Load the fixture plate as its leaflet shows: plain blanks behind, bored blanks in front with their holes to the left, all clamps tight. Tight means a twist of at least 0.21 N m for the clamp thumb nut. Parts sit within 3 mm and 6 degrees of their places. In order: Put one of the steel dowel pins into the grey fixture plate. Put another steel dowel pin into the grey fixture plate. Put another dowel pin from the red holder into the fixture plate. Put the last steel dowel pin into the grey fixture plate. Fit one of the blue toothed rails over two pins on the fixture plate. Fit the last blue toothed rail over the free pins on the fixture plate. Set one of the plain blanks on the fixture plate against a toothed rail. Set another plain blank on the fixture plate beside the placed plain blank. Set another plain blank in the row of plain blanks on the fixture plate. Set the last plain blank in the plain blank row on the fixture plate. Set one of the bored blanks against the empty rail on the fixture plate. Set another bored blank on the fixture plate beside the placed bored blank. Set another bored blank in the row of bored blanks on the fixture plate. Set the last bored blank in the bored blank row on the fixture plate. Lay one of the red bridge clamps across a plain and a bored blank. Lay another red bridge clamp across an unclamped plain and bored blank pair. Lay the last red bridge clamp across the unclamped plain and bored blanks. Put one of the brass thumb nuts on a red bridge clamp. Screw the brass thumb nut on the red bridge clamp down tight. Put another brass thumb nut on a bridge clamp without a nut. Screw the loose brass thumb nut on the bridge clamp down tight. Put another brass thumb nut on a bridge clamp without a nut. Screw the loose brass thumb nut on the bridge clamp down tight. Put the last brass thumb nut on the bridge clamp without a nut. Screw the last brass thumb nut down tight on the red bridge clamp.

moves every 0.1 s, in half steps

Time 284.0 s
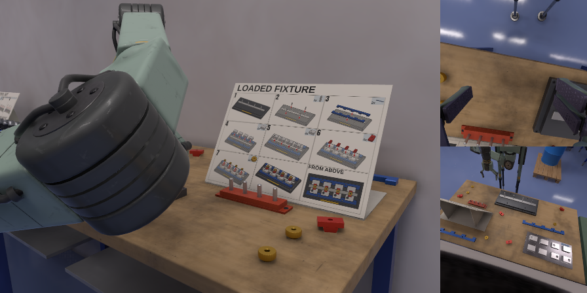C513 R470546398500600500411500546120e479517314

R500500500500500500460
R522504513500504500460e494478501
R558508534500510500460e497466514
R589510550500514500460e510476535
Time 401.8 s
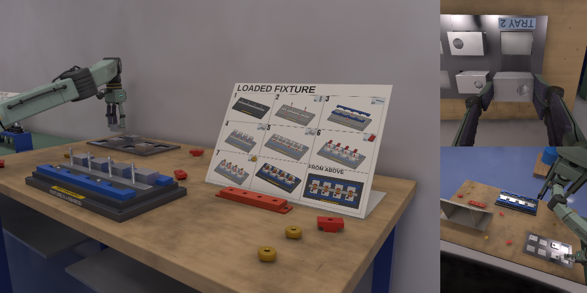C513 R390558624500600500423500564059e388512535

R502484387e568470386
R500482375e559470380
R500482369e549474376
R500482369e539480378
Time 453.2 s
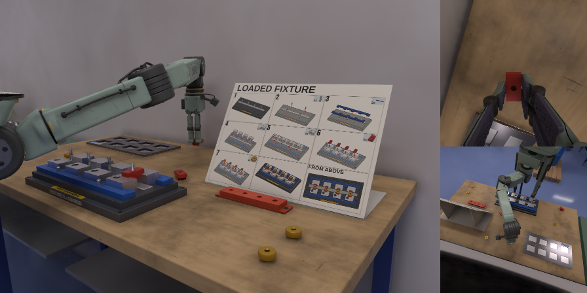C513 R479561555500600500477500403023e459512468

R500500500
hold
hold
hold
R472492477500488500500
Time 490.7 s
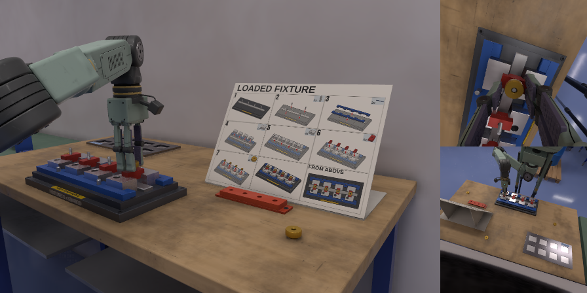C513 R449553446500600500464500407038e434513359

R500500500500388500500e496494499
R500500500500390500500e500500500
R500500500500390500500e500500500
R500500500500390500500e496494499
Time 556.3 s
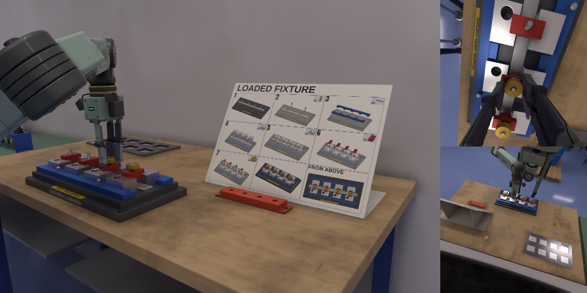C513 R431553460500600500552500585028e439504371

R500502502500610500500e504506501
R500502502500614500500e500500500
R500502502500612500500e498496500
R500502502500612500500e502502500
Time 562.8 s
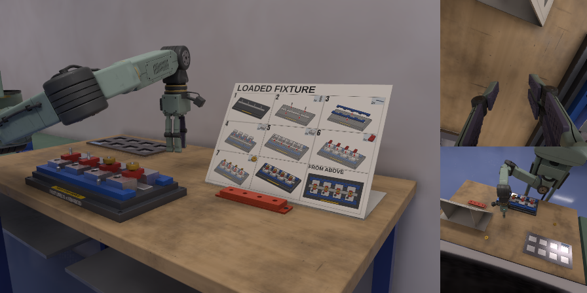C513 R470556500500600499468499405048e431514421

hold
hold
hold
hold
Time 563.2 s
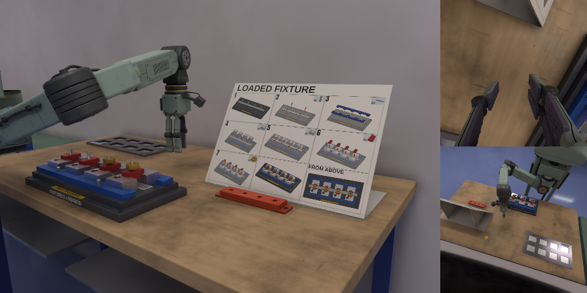C513 R470556499500600500468500405048e431514421

R504502536500480500500
R510504572500458500500
R518506599500444500500
R530508610500436500500
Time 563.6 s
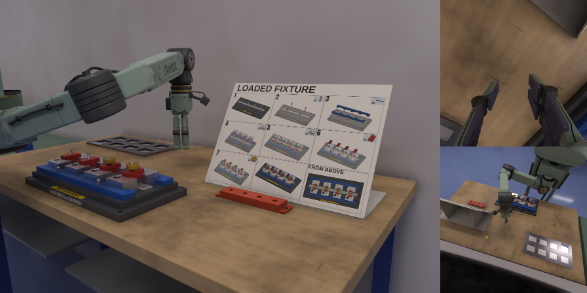C513 R473556515500600499498499400048e437515431

R549508606500434500500
R567508598502436499500
R589506574502444499500
R604506549500452498500
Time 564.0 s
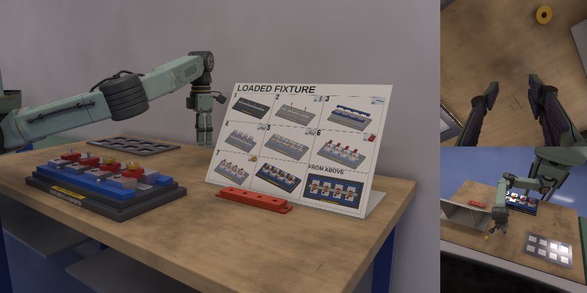C513 R489558533499600499541500409048e445517454

R614508521500466498500
R617508499503478497500
R611512481
R594518475
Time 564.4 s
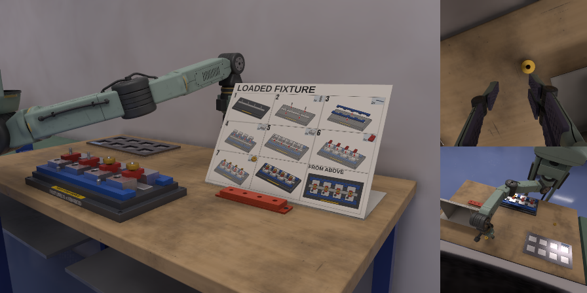C513 R512560532499600500553501415048e447519472

R562534480499502498500
R532544487499504498500
R514534493
R505512497
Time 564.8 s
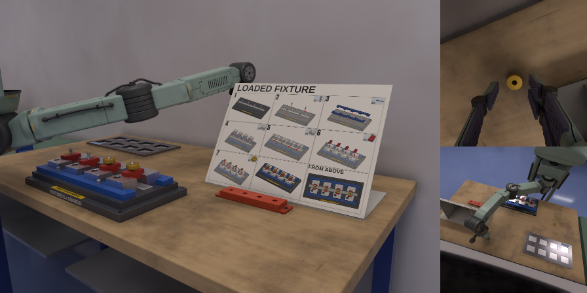C513 R518567530499600500552500414048e447523478

hold
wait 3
R500500498
hold
hold
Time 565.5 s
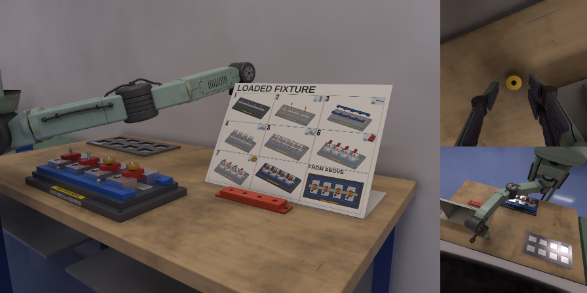C513 R518567530500600500552500414048e447523477

hold
R500514500
R500528498
R500530498
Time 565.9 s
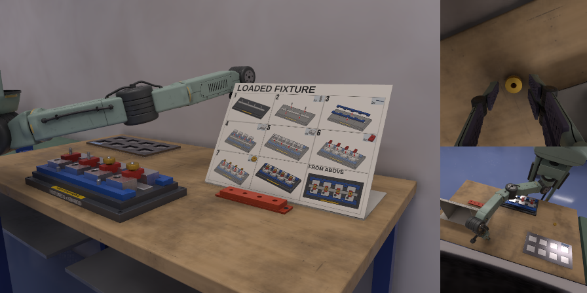C513 R518570530500600500552500414048e447524476

R500522500500500500484
R500512502
R500508500
R500504500
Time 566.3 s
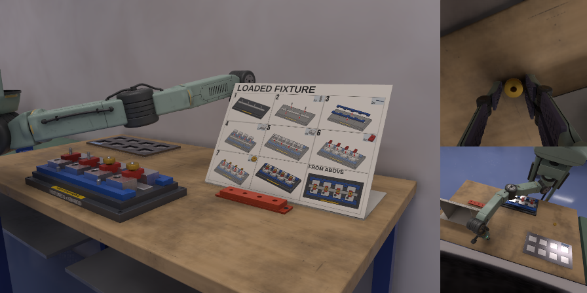C513 R518573530500600500552500414038e448526475

hold
hold
R500500500500500500468
hold
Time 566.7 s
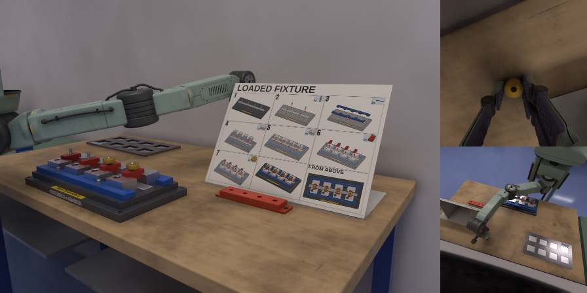C513 R518573530500600500552500414029e448526475

hold
hold
R500492500
R500478500
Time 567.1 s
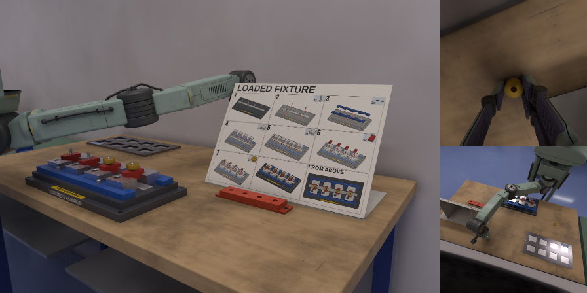C513 R518572530500600500552500414028e448525475

R500462500
R500450500
R500454500
R498476500
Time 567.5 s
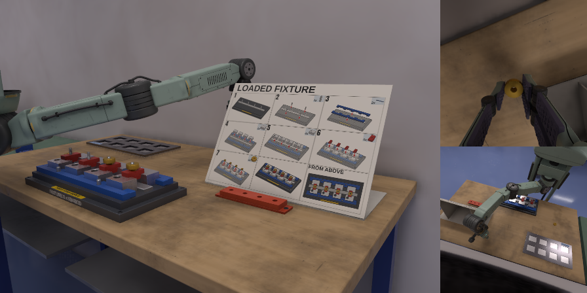C513 R518563530500600500552500414028e447521478

hold
hold
hold
R467492519500472500500
R432486535500442500500
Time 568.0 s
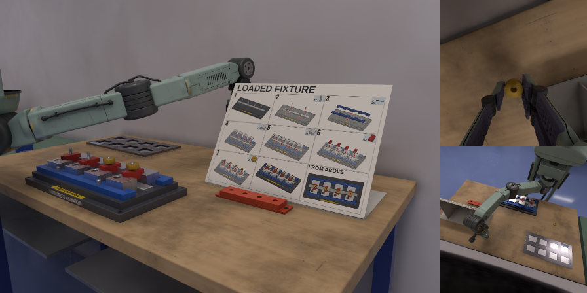C513 R517563530500600500553500415028e447520476

R408480544500420500500
R398480542501410502500
R397480536501404502500
R399480528500402502500e495480470
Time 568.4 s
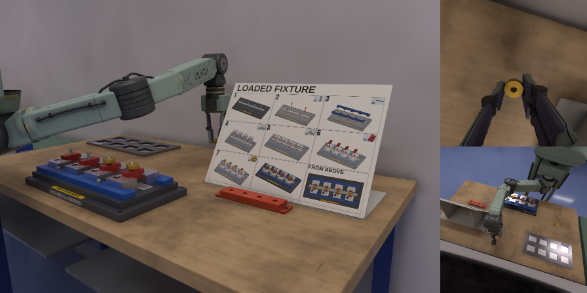C513 R498559539501600500592499460028e447519466

R404482517500402502500e494480472
R410482508499402504500
R415484496499400504500
R419484487500400502500e490478463
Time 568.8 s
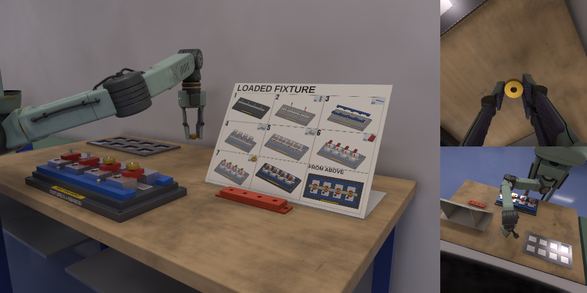C513 R478555542501600500595499531028e445516460

R425484476500404502500e488478456
R428484467500402502500e492494457
R434484458500402502500e486486447
R439484447498400501500e483486443
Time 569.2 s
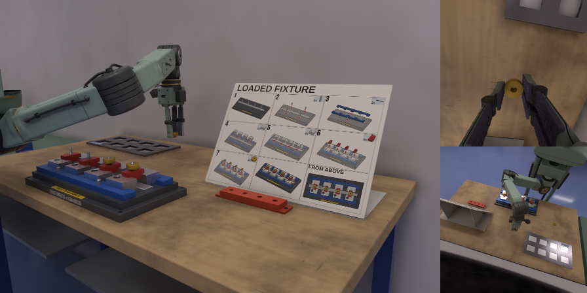C513 R460552536501600501543499590028e443512449

R443482435498402501500e482496438
R449484427499402504500e474494428
R456482416499402504500e463484420
R458480408498402501500e460494415
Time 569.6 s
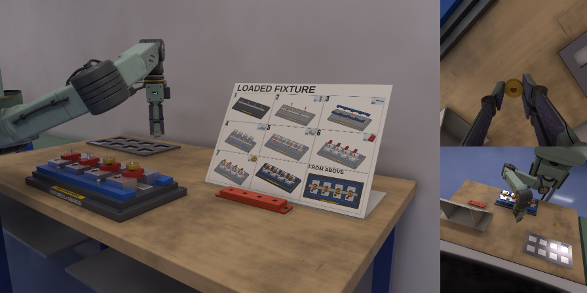C513 R449548521500600501473499596028e437510434

R462478397498402501500e450496408
R468480390498404501500e446510407
R476482400498418501500e445508417
R484486420498438501500e453506436
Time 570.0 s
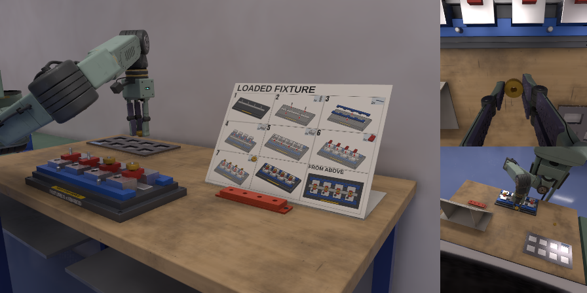C513 R443544501501600500422500563028e426512415

R492492455498466501500
hold
R500500498500498502500
hold
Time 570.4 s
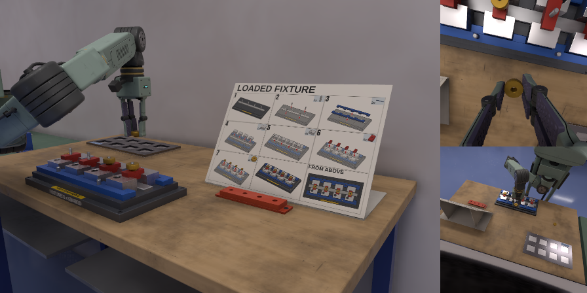C513 R441543493500600500411500545028e422512411

B499500500
B491502500
B477505500
B462509500
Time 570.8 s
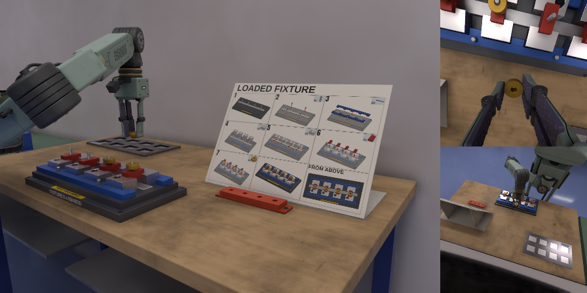C513 R440544492499600500411499545028e419512408

B450512500
R498496500500500498500 B446514500
B448513500
B456511500
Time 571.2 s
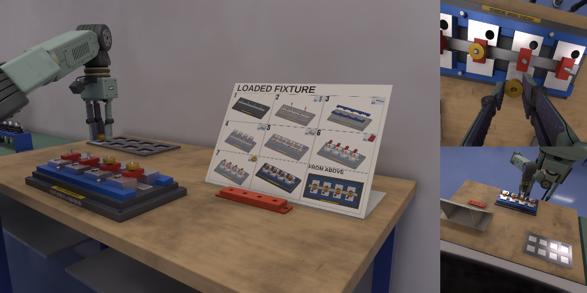C513 R422543480500600500411500545028e401512396

R502502500 B471507500
B487504500
hold
hold
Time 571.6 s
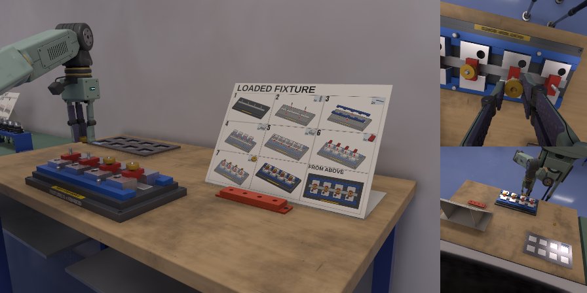C513 R412543474500600500411500545028e394512391

hold
hold
hold
hold
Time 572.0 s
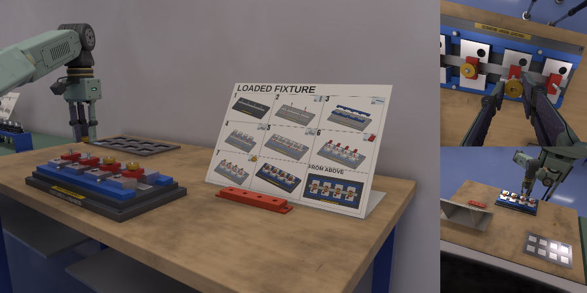C513 R413543475500600500411500545028e394512392

R500518500
R500534500
R500534500
R500526500
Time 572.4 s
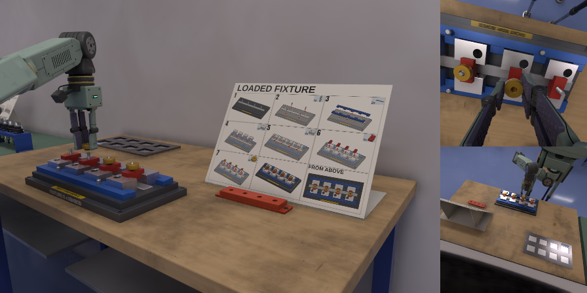C513 R413549475500600500411500545028e394515391

R500520500
R500520500
R500514500
R500510500
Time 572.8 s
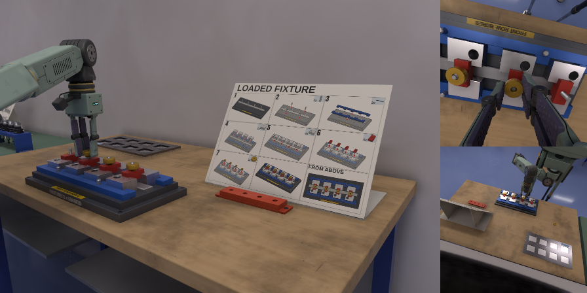C513 R413553475500600500411500545028e395518390

hold
hold
R500504500500544500500e486474497
R500504500500590500500
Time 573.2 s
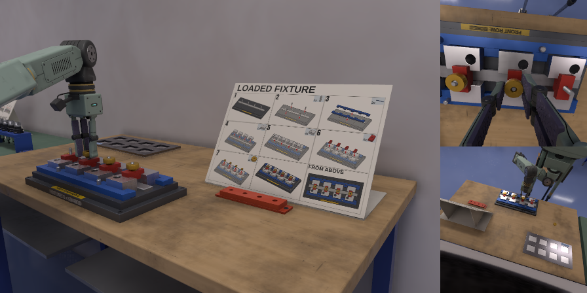C513 R413553475500600500422500562028e394516390

R500504500500610500500
R500504500500614500500e466442496
R500504500500610500500
R500504500500614500500e484472500
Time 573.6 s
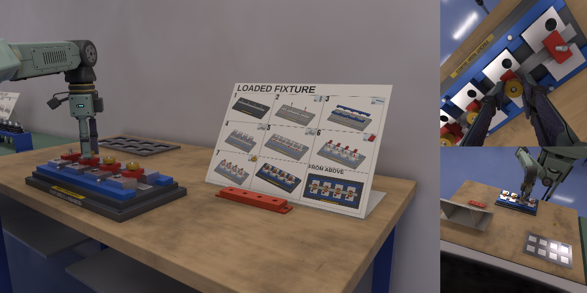C513 R413553474500600500482500598028e387504389

R500502500500612500500e502504499
R500502502500612500500e502502500
R500502502500610500500e500498500
R500502502500612500500e504506499
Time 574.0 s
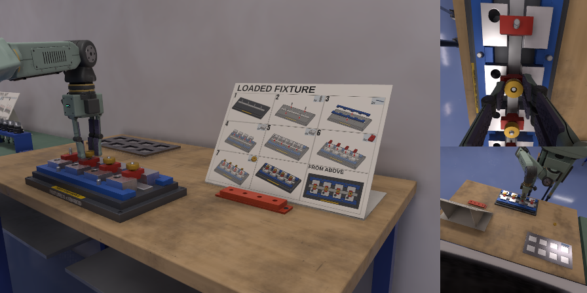C513 R413553474500600500567500574028e387504389

R500502502500612500500e500500500
R500502502500614500500e498498500
R500502502500612500500e504508499
R500502502500612500500e502502500
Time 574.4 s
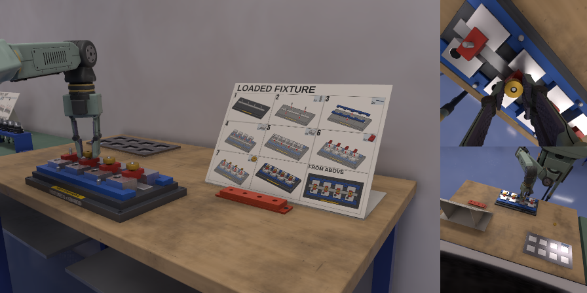C513 R413553474500600500600500501028e387505389

R500502502500612500500e498496500
R500502502500612500500e498496500
R500502500500610500500e500500500
R500502500500612500500e502504500
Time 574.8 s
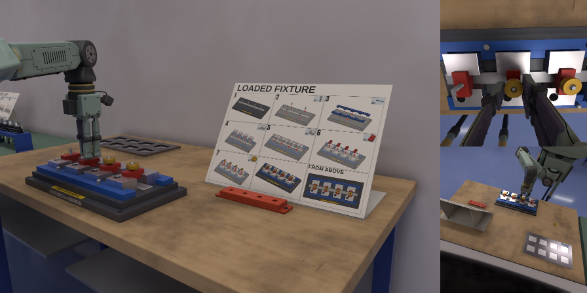C513 R413553474500600500570500428028e387504389

R500502500500612500500e502504500
R500502500500612500500e500500500
R500502500500610500500e501500502
R500502500500612500500e502502500
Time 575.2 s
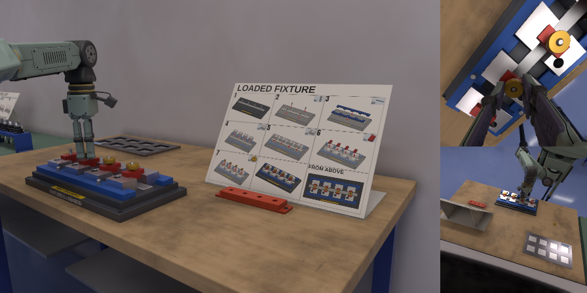C513 R413553475500600500496500400028e387504389

R500502500500612500500e502502500
R500502500500612500500e502502500
R500502500500612500500e501502502
R500502500500612500500e496494501
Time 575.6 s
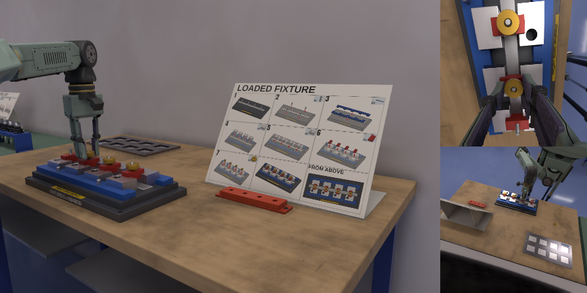C513 R413553475500600500424500435028e387505389

R500502500500612500500e498498500
R500502500500604500500e502502500
R500502500500564500500e502504500
R500502500500524500500
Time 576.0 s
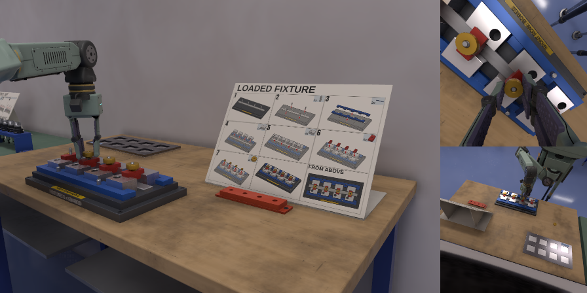C513 R413553475500600500401500489028e387504389

hold
hold
R500502500500454500514
R500502500500408500510
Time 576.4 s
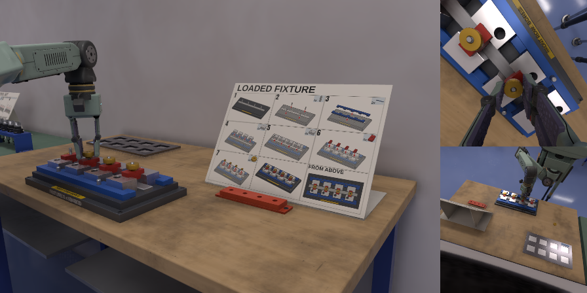C513 R413553475500600500405500468031e388506389

R500502500500388500500
R500500500500388500500e518528504
R500500500500388500500e504506501
R500500500500388500500e498494501
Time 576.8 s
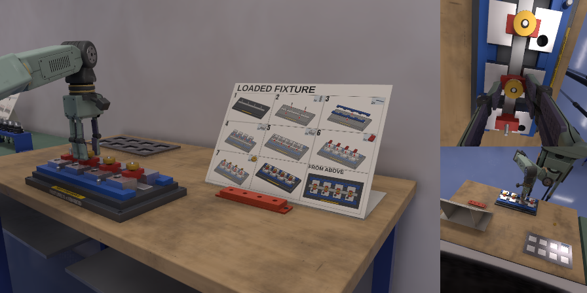C513 R413553475500600500459500409038e392513389

R500500500500392500500e496494499
R500500500500392500500e498494500
R500500500500390500500e502502500
R500500500500390500500e500500500
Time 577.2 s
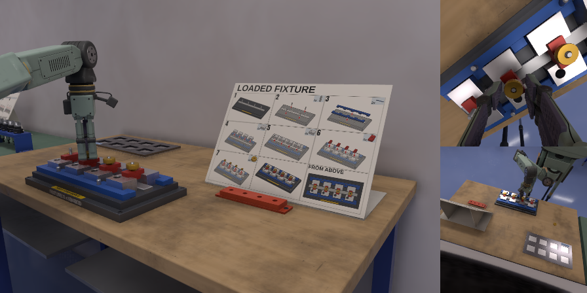C513 R413553475500600500538500407038e391512389

R500500500500388500500e502504500
R500500500500388500500e500500500
R500500500500390500500e500500500
R500500500500392500500e502504500
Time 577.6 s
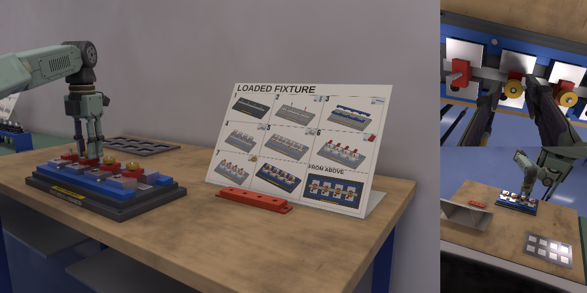C513 R413553475500600500594500465038e392512389

R500500500500390500500e500500500
R500502500500390500500e494492499
R498500500500388500500e499500498
R498500500500390500500e498498500
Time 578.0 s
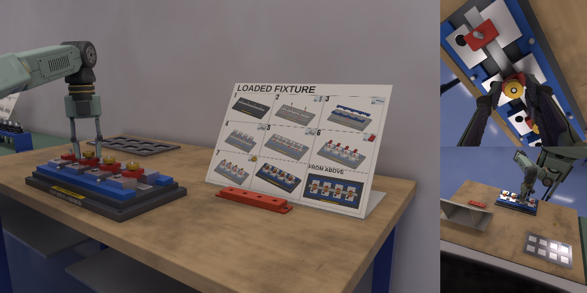C513 R413553475500600500590500544038e391512389

R500500500500388500500e502502500
R500500500500392500500e502504500
R500500500500390500500e500500500
R500500500500390500500e502504500
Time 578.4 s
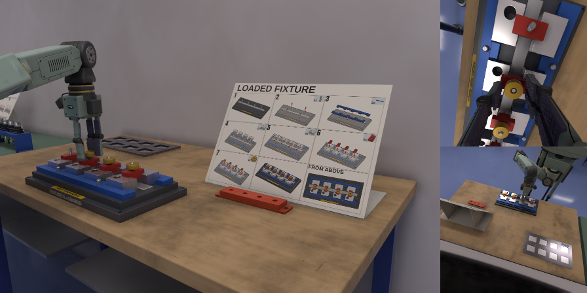C513 R413553475500600500531500595038e391512389

R500500500500388500500e500498502
R502500500500388500500e501502502
R500500500500390500500e501500502
R500500500500388500462e504506501
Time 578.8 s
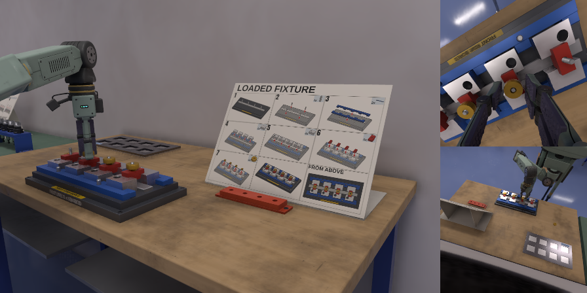C513 R413553475500600500451500587038e392513389

R500502500498390500500e513520505
R500502500500396500500
R500500500500434500500
hold
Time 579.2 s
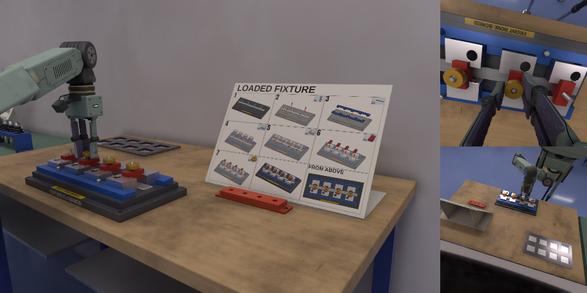C513 R413554474500600500411500546028e395519390

R500500502500496500500
hold
hold
hold
R500500502500546500500
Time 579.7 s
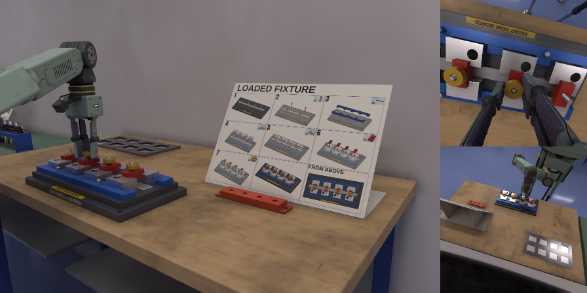C513 R413554474500600500410500544028e395519390

R500500502500592500500e475450492
R500500502500612500500
R500500502500612500500
R500500502500614500500e466440498
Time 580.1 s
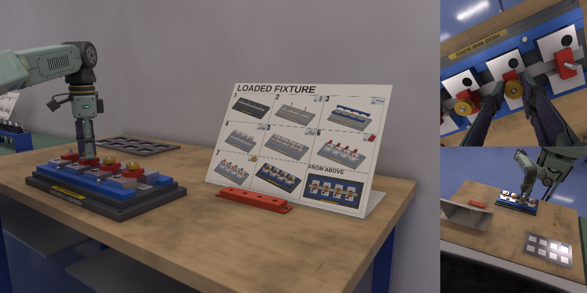C513 R413554474500600500462500592028e390509389

R500500502500612500500e480464499
R500500502500612500500e496496499
R500498502500610500500e498498500
R500498500500610500500e500500500
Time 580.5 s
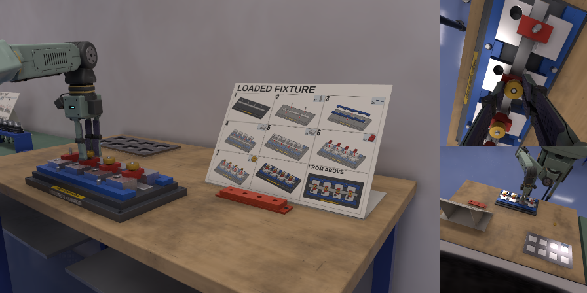C513 R413554474500600500533500594028e387504389

R500498500500610500500e504506499
R500498500500610500500e500500500
R500498500500610500500e500498502
R500498500500612500500e496492501
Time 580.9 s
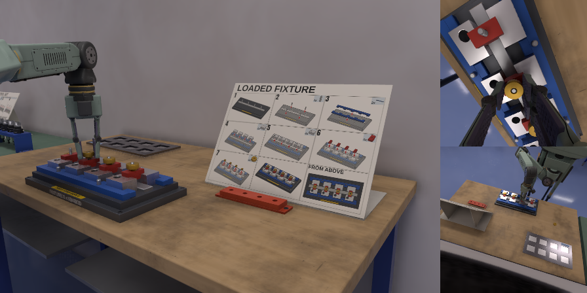C513 R413554475500600500595500532028e387505389

R500498500500612500500e498496501
R500498500498610500500e504506499
R500498500500610500500e500500500
R500498500500610500500e498496500
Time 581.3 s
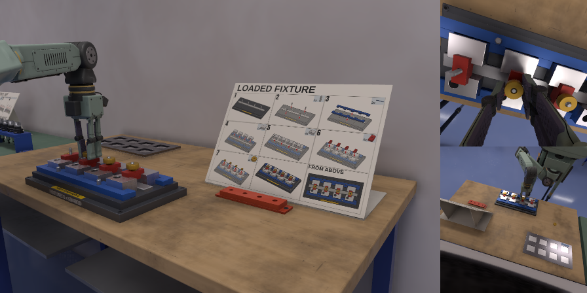C513 R413554475500600500588500453028e387504389

R500498500500612500500e504504501
R500498500500612500500e501500502
R500498500500610500500e498496501
R500498500500610500500e504506501
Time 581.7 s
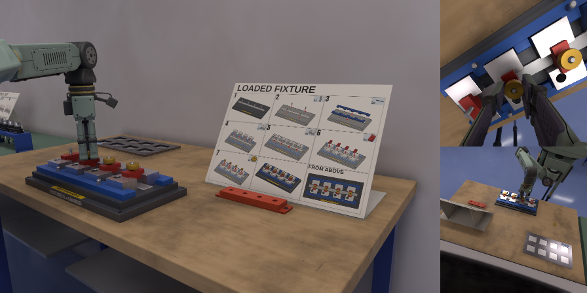C513 R413554475500600500526500403028e387504389

R498498500500612500500e501500502
R498498500500612500500e498494501
R498498500500610500500e500496502
R498498500500610500500e500500500
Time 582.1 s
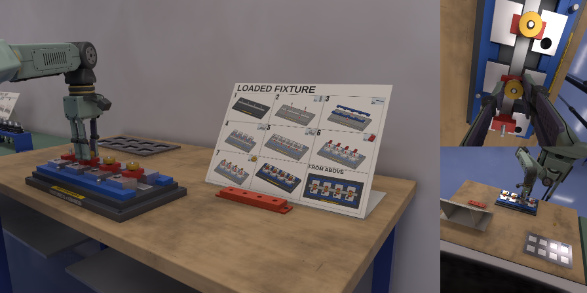C513 R413554475500600500448500415028e387504389

R498498500500612500500e500500500
R498498500500610500500e500500500
R498498500500604500500e498494501
R498498501500566500500
